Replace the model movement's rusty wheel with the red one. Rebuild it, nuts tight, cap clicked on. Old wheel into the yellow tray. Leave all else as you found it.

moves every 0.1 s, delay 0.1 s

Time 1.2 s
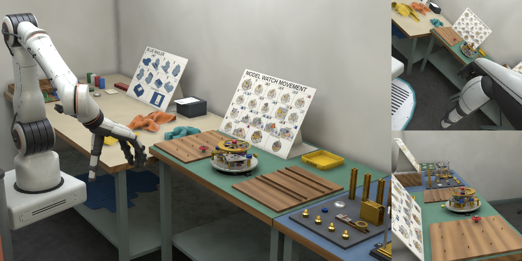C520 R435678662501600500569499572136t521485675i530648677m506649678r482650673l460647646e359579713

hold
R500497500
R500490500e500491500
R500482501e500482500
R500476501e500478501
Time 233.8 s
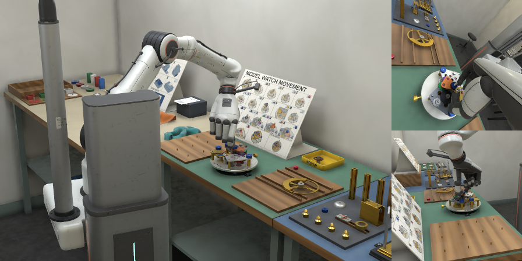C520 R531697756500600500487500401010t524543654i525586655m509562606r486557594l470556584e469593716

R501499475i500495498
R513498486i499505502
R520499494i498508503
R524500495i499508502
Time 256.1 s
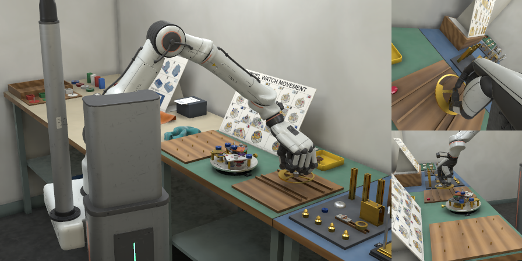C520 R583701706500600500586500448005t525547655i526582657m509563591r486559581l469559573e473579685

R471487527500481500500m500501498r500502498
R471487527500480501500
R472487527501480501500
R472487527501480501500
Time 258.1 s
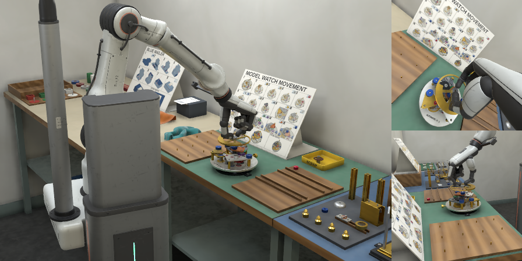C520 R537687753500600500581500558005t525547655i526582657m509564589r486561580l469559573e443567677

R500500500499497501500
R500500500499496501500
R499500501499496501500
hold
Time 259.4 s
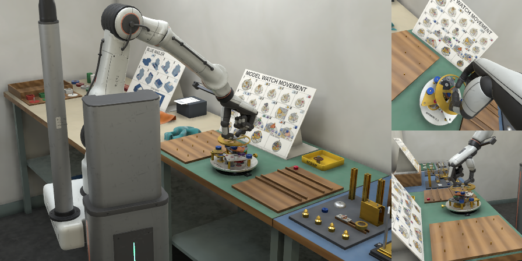C520 R537687753498600498577503563005t525547655i526582657m509564589r486561580l469559573e444567678

hold
R499499499499500500500
R499500499
hold
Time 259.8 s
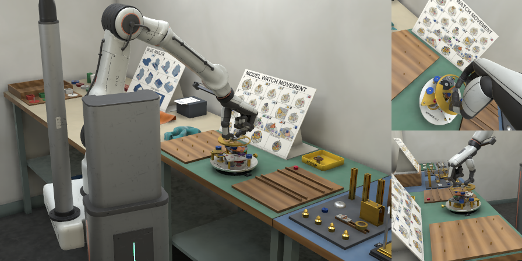C520 R537688752498600497578503563005t525547655i526582657m509564589r486561580l469559573e445567678

R500501500
hold
hold
hold
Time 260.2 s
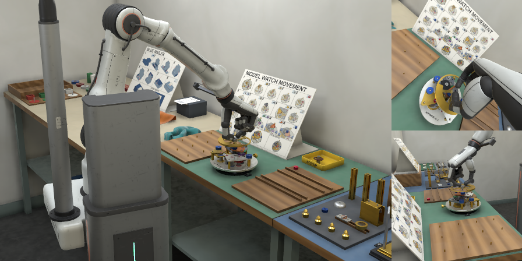C520 R537688752498600497577503563005t525547655i526582657m509564589r486561580l469559573e445567678

Rt500511494i502491496
R499500500
R499501500
R499502500
R499502500
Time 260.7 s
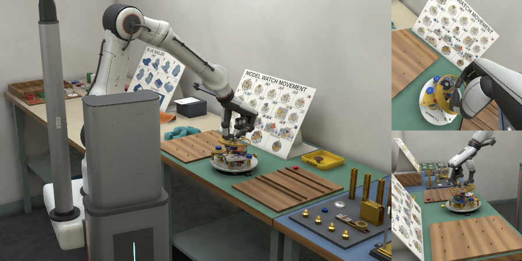C520 R537689752498600497577503563005t524548654i526583658m509564589r486561580l469559573e445568679

R499502500
R499502499
R499501499
hold
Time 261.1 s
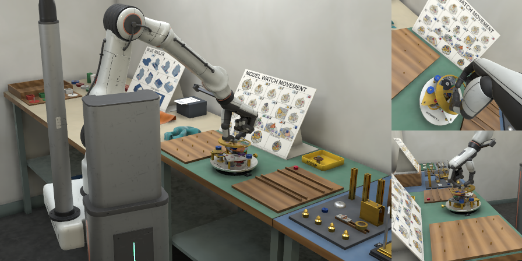C520 R537690752498600497577503563005t524548654i526583658m509564589r486561580l469559573e446568679

R499500500
hold
hold
R499502500
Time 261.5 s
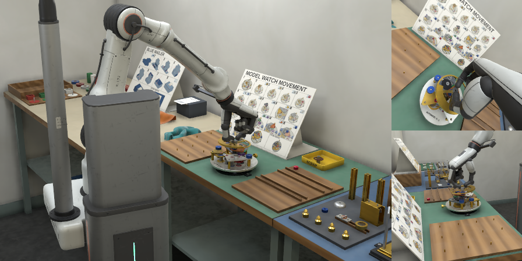C520 R537690752498600497577503563005t524548654i526583658m509564589r486561580l469559573e446568679

R499505500
R499507500
R500506500
R500503499500500499500
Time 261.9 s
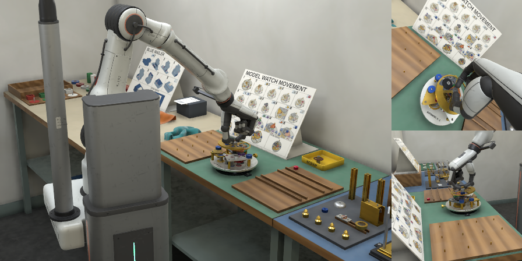C520 R537693752498600497577503563005t524548654i526583658m509564589r486561580l469559573e447568680

R499501499
hold
hold
Rt501505498i501495498
Rt500501500i500499500
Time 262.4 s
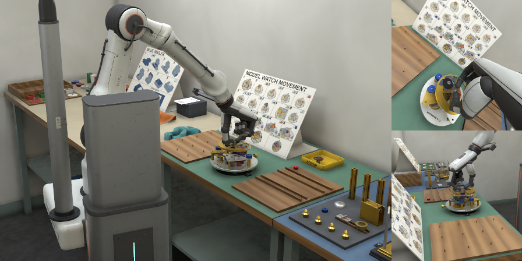C520 R537693752499600497577503563005t524547654i526583657m509564589r486561580l469559573e447568680

Rt500499500i500501500
Rt500498500i500502500
Rt500497499i500503500
Rt500496500i500504500
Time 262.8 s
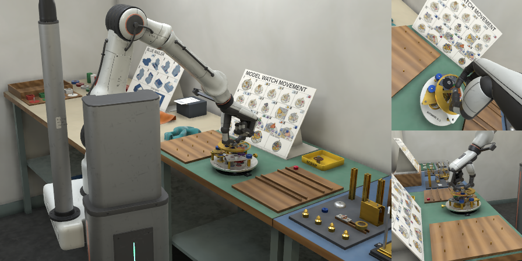C520 R537694752499600497578503563007t524546655i526584657m509564589r486561580l469559573e447568680

Rt500495500i498508500m500499506r500499502l500499502
Rt500498500m500499508r500497509l501497508
Ri499504499m499499508r500499507l500499506
Rm499500508r500499504l500499503
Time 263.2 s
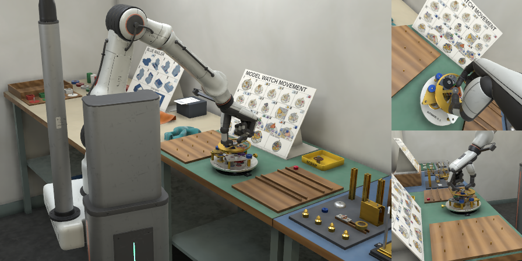C520 R537694752499600497578503563015t524541654i525591657m509563596r486558585l469557577e447568680

Rm500499507r500500503l500500502
Rt501500500m500499506
Rm500500503r500500503l501500502
Ri499500500m500500502r500500503l501500502
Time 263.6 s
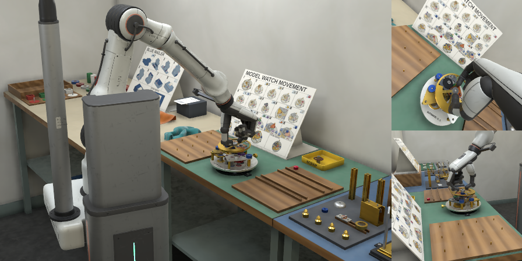C520 R537694752499600497578503563014t524542654i525592656m509562604r486558589l469556581e447568680

R499494500r500500503l501500502
R499485500l500500502
R503476499500502500500r500499502l500500502
R510472498500507500500l500499502
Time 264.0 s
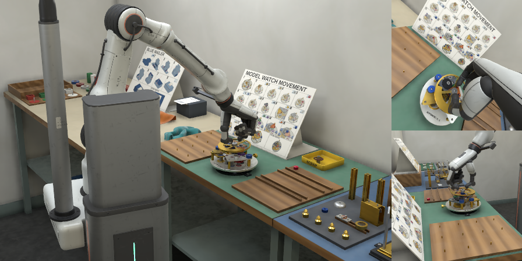C520 R537689752499600497578503563014t525542654i524592656m509562605r486558592l469556583e445567678

R519479497500512500500l501499501
R525495496500517500500
R529507495500519500500
R530509495500520499500
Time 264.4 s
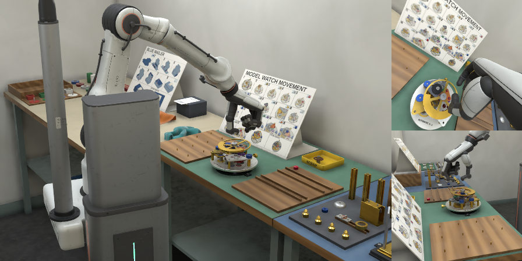C520 R546684751497600498589503546014t525542654i524592656m509562605r486557593l470555584e448568680

R530509495499520498500
R530509495499521498500
R530509495499521498500
R530508495499520498500
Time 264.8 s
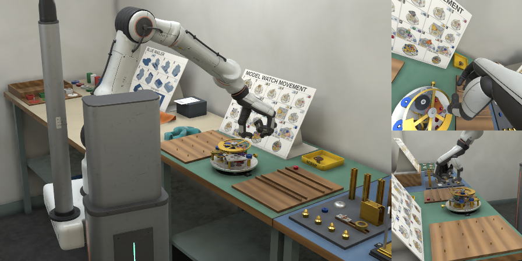C520 R560688749497600499599503517014t525542654i524592656m509562605r486557593l470555584e457572687

R530510495499520498500
R530513495500520498500
R529515495500521498500
R529516495499521498500
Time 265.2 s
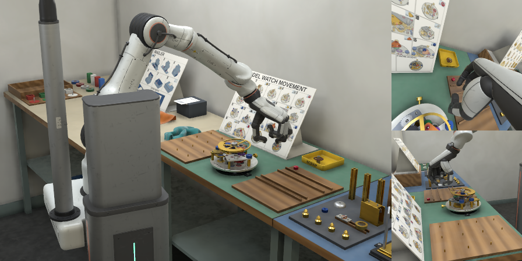C520 R573692746498600500599502486014t525542654i524592656m509562605r486557593l470555584e468579694

R529517495499520498500
R530518495499520499500
R528518495499519499500
R526518495499518498500
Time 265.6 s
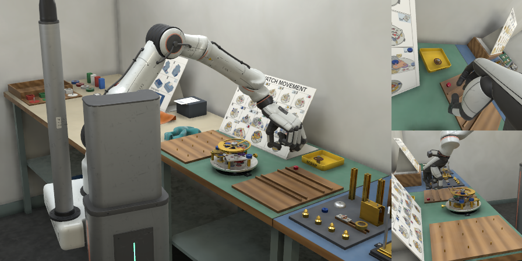C520 R586700744498600500590502457014t525542654i524592656m509562605r486557594l470555584e480591702

R520519496499514498500
R510520498500507499500
R503516499500503499500
R500507500
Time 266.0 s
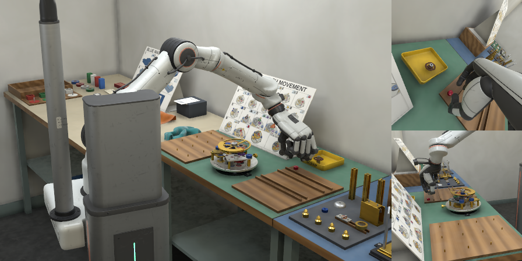C520 R593708743499600500581501442014t525542654i524592656m509562605r486557594l470555584e486599706

hold
hold
hold
R499505500t500501500i500499500
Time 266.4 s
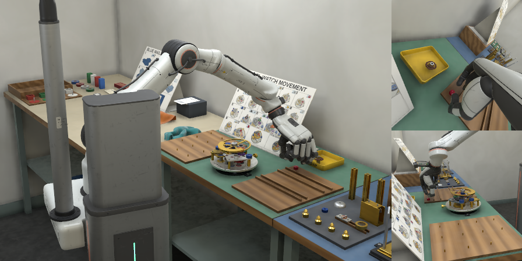C520 R593709743500600500581500442014t525542654i524592656m509562605r486557594l470555584e486600706

R499511500t500506498i501494498m500500497r500500498l500500498
R499514500t500502499i500498499m499500500r499500500l501500500
R499511500t500507498i501493497m500500497r500500498l500501498
R499506500t500499501i500500501m500500502r500500501l500500501
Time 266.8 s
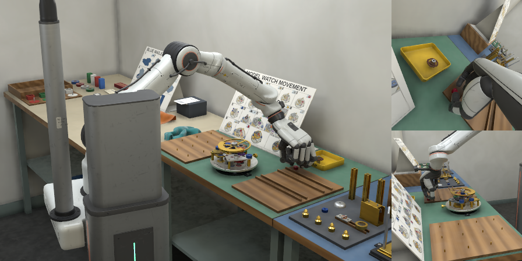C520 R593715743500600500581500442008t525545653i525588655m509561604r486557593l470556583e488602707

Rt501503499i501495499m500500498r500500498l500500499
Rt500496502i500503502m500501503r500500502l500499502
Ri499503501
Rt499500502i499499502
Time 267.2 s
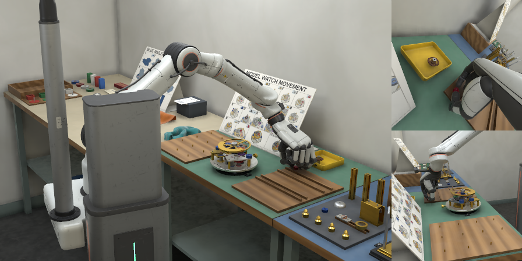C520 R593715743500600500581500442009t525545654i525589656m509562605r486557593l469555584e488602707

Rt500506500i500496500m500500501
Rt500506500i501495500
Rt500505500i501494500
Rt500498500i500499500
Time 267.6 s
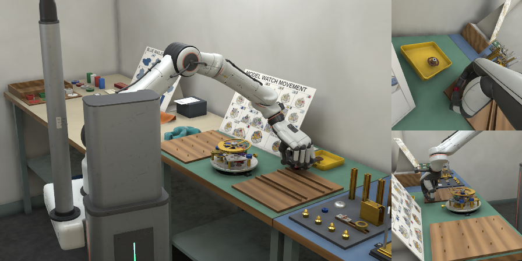C520 R593715743500600500581500442003t525549655i525585657m509562606r486557594l469555585e488602707

Rt500502498i500496497m500500498r500500498l501501499
Rt501507496i501493495m500499495r500500496l501501496
Rt501511495i502490495r500500496
Rm500500495r500500496l501501496
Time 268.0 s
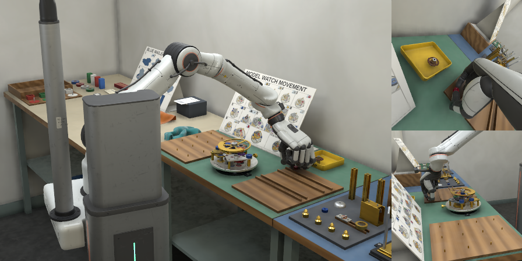C520 R593715743500600500581500442001t525550654i526583655m509561601r486557591l470556582e488602707

Rt501511496i502490496m500500495r500500496l501501496
R499498500r500500496
R499497499m500500496r500501496l500501497
R499495499t502511496i502489495m500500496r500501496l500501497
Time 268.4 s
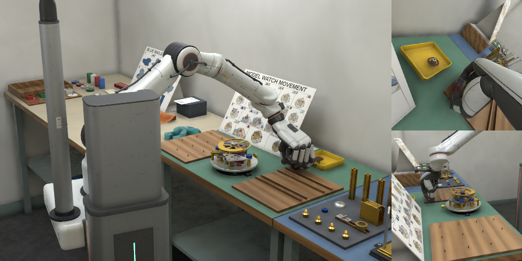C520 R593715743500600500581500442000t525551654i526583656m509561596r486557586l470557577e487602707

R499488500
R497480500500499500500m500500496r499501496l500501497
R491473501500494500500
R484471502501489501500m500501497r499501497l500501497
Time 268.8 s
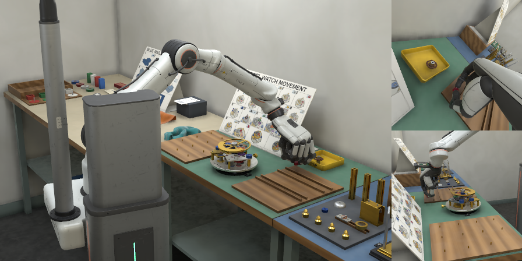C520 R592707743500600500583500445000t525551654i526583657m509561591r486558581l469559574e484597705

R478476503501485502500
R474482503501482502500m500502498r500502499
R473485503501481503500
R473485503501482503500
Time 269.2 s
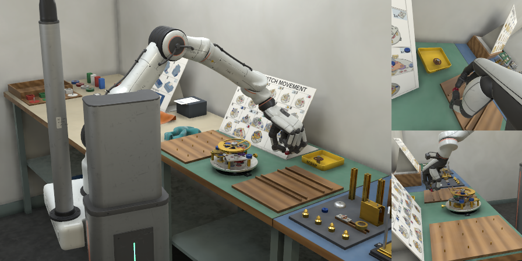C520 R581699745497600500595503468001t525551654i526583657m509563589r486560580l469559572e474585698

R473485503501481503500
R473485504501481503500
R473487504501481503500
R473489504501481503500
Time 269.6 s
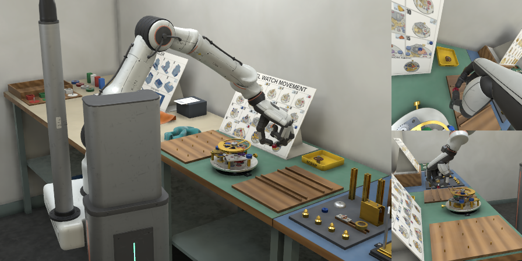C520 R570693747494600500600506496001t525551654i526583657m509564589r486560580l469559572e465577692

R473491503500481503500
R473492503500482503500
R472493504500482503500
R473493504500481503500
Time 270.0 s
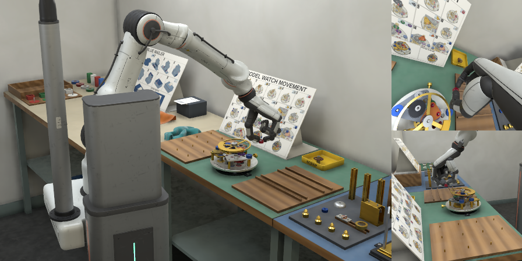C520 R558689749492600496597509524001t525551654i526583657m509564589r486560580l469559572e457572686

R473493504500481504500
R473493504500481504500
R472493505500481504500
R472493505500482503500
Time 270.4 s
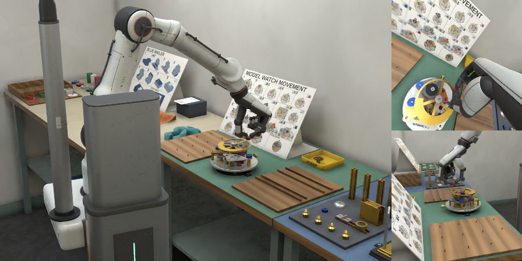C520 R546687750490599492585513552001t525551655i526583657m509564589r486560580l469559572e452570682

R475494504500483503500
R478498504499485503500
R486506503500490502500
R493513501500496502500
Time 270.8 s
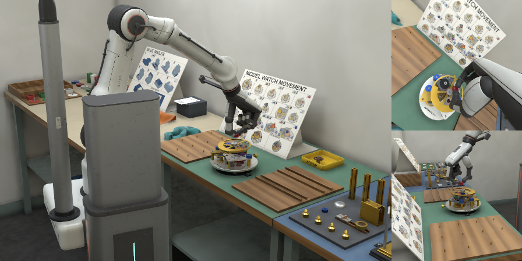C520 R537686752490599489571515568001t525551655i526583657m509564589r486560580l469559572e449569681

R498510499
R499503500
hold
R499499500
hold
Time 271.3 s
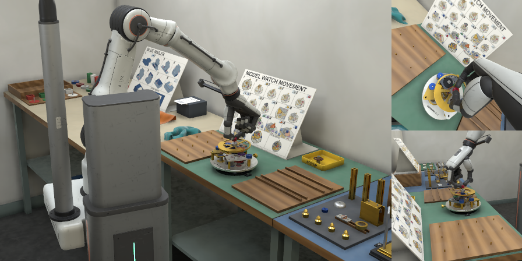C520 R537689752489599489571516569001t525551655i526583657m509564589r486560580l469559572e450569681

hold
hold
R499499500500500499500
R499499500500500498500
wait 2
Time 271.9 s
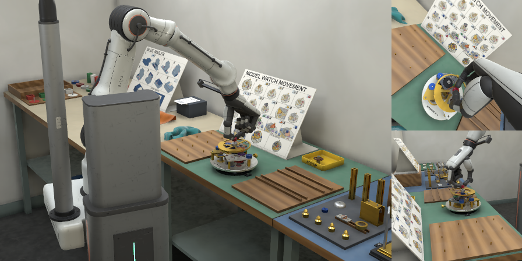C520 R537689752491599489571515569001t525551655i526583657m509564589r486560580l469559572e449569681

R499500501
R500501501499499499500
hold
hold
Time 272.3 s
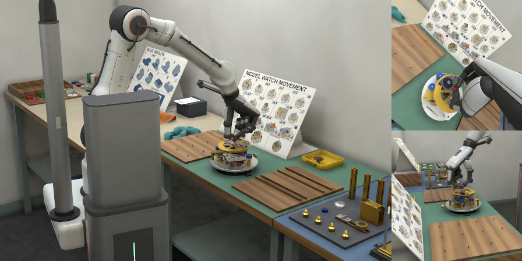C520 R537689752491599488571515569001t525551655i526583657m509564589r486560580l469559572e450569682

hold
R499500499500500501500
hold
R499500499500499500500
R499501499
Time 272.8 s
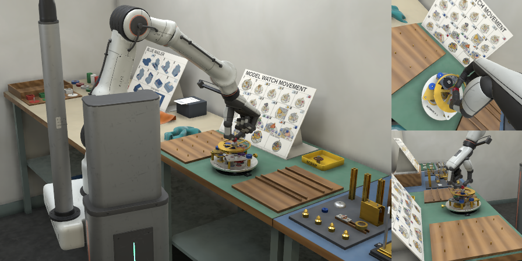C520 R537689752491599488570515569001t525551655i526583657m509564589r486560580l469559572e450569682

hold
R499502500
R499502500
R499502500
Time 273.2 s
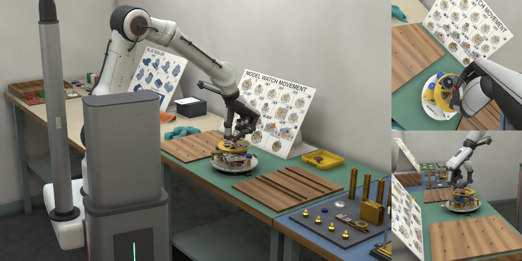C520 R537690752491599488570515570001t525551655i526583657m509564589r486560580l469559572e450569682

R499502500
R499502500
hold
hold
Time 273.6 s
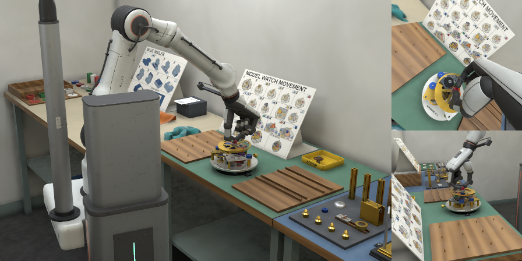C520 R537691752491599488570515570001t525551655i526583657m509564589r486560580l469559572e451569682

R499502499
R499503499
R499505499
R499507499
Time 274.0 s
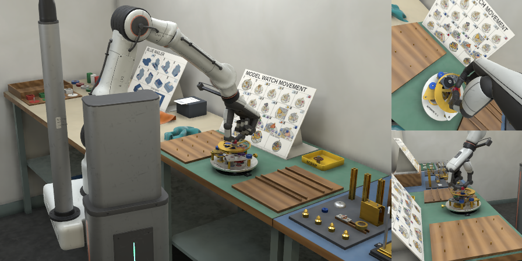C520 R537691752491599488570515570001t525551654i526583656m509564589r486560580l469559572e451569682

R499508499
R499509500
hold
R499508499
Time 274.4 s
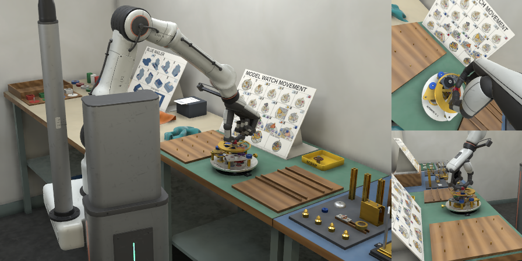C520 R537692752491599488570515570002t525550654i526582656m509564589r486560580l469559572e451570683

R499505499
R499501499
R499498499
R499497499
R499497500
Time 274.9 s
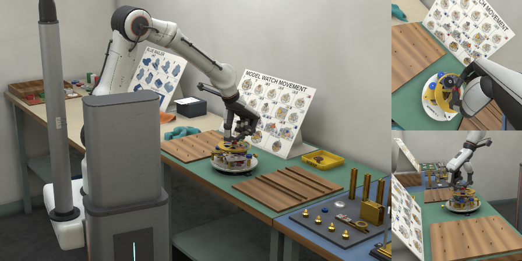C520 R537692752491599488570515570001t525551655i526582657m509564589r486560580l469559572e451570682

Rt500511495i501488494r499501499
R500497500
hold
Rt501508495i502491495
Rt500503498i500497498
Rt500499500i500501500
Rt500499500i500502500
Rt500498500i500503500
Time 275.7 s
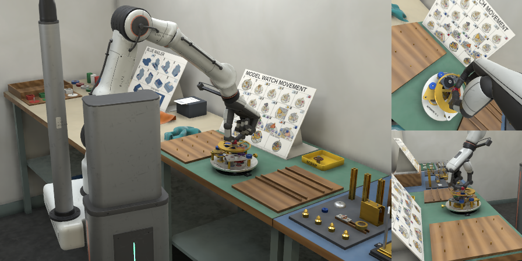C520 R537691752491599487570515570002t525550655i525583657m509564589r485561579l469559572e451569682

Rt499497499i499503500
Rt499493499i499505500m500499503r500499502l500499502
Rt499489500i499510500m500499508
Rt499486501i499513499m500497510r501497509l500499506
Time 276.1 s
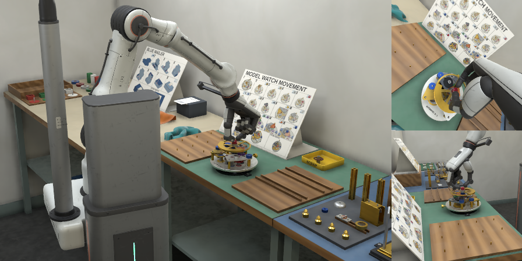C520 R537691752491599488570515570009t525545655i525587657m509563590r485560580l469559573e451569682

Ri499510500m500499510r500498506l502496506
Rt499495500m500500508r500499504l501498508
Rm500501506r500500503
Rt500500499l500501504
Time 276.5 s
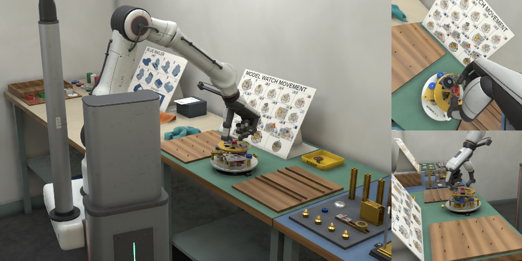C520 R537691752491599488570515570025t524534655i524599657m509562603r486558587l469555581e451569682

Rr500500503
Rr500500503l501500502
Rr500500503
R499498499r500500503
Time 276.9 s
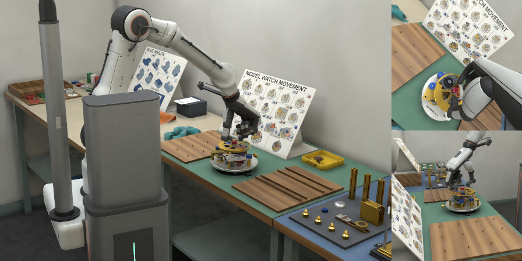C520 R537691752491599488570515570026t524534655i524599657m509562605r486558591l469556584e451569682

R499492499
R499484500
R499473500
R497465498
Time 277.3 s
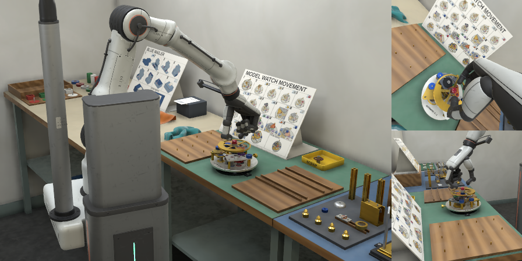C520 R537686752491599488570515570026t524534655i524599657m509562605r486558593l470556584e448568680

R493457493
R489453488
R485457484
R482466482
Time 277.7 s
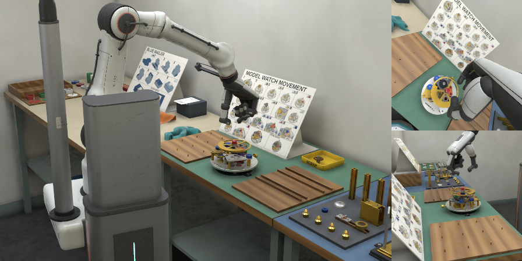C520 R534668749492599488570514570026t524534655i524599657m509562605r486558593l470556585e437566672

R485477486
R490485490
R495493495
hold
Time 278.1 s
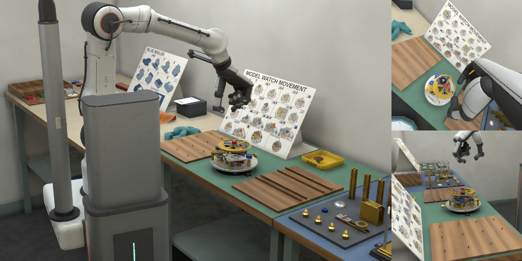C520 R528658743492599488570514570026t524534655i524599657m509562605r486558593l470556585e430565668

hold
hold
hold
hold
